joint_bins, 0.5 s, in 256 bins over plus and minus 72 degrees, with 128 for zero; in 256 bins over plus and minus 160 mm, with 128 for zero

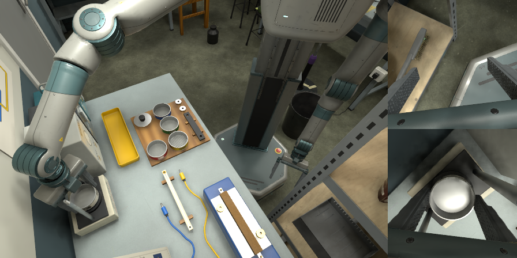R joints 76 45 -105 44 -81 66 -82, 697 -570 965, -1 -3 -100, -99 15 0, 81. L joints -9 1 -13 30 -2 8 2, 239 188 459, 46 -12 -88, -22 -97 1, 128. Torso joints 927. Base. Camera 827 -157 1667, -55 -16 -82, -26 97 -2

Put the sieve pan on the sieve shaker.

127 128 128 127 128 128 128 140 128 128 128 128 128 128 128 255 128 128 128 128
